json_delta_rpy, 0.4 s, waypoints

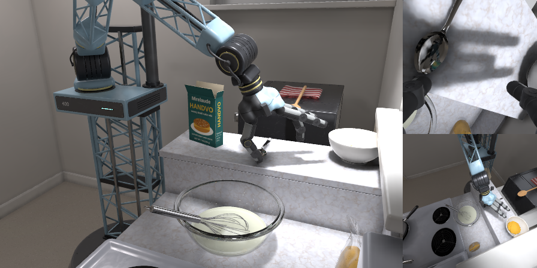R 253 800 54, -23 37 -90, -48 76 44, 104, tips 0 -65 176, 30 125 157, 0 62 178, -30 125 157. Camera 1116 969 416, -85 -40 -35, -41 91 -2

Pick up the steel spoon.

{"arm": {"position": {"x": -8.1, "y": -17.8, "z": 33.9}, "rotation": {"roll": -4.2, "pitch": -0.1, "yaw": 0.0}, "grip": 0.52, "thumb": {"thumb_x": 0.0, "thumb_y": 12.5, "thumb_z": 0.0}, "index": {"index_x": 0.0, "index_y": 0.8, "index_z": -0.2}, "middle": {"middle_x": 0.0, "middle_y": -14.2, "middle_z": 0.0}, "ring": {"ring_x": 0.0, "ring_y": 0.8, "ring_z": -0.2}}}
